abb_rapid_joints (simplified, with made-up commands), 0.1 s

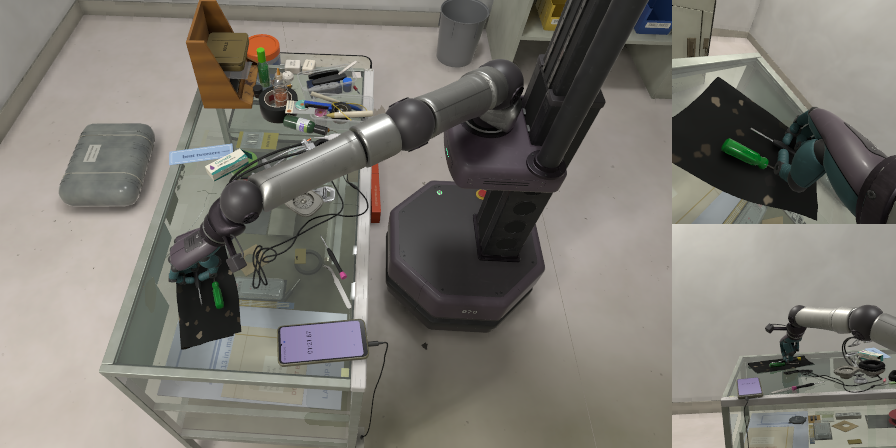R joints -48 75 -39 25 26 46 19, 698 492 750, 6 2 -100, 95 32 6, 1, tips 17 35 106, 19 56 108, 7 45 64, -10 41 57, -22 41 52. Torso joints 470. Camera 385 966 1631, 3 -58 -81, -100 -6 0
MoveAbsJ [-47.8,74.6,-39.4,25.3,26.1,46.3,18.6], v10, fine, tool0;
g_MoveTo 0.9;
Set_thumb [17.1,34.6,106.0];
Set_index [18.6,56.5,107.9];
Set_middle [6.6,44.6,64.0];
Set_ring [-10.2,41.4,57.4];
Set_little [-21.5,41.0,52.3];
Set_torso [470.4];

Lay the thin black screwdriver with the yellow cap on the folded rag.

MoveAbsJ [-47.9,74.6,-39.4,25.4,26.1,46.1,18.6], v10, fine, tool0;
g_MoveTo 6.0;
Set_thumb [17.1,29.6,108.0];
Set_index [18.6,60.5,107.9];
Set_middle [6.6,44.6,63.9];
Set_ring [-10.4,41.6,57.2];
Set_little [-21.0,41.0,52.3];
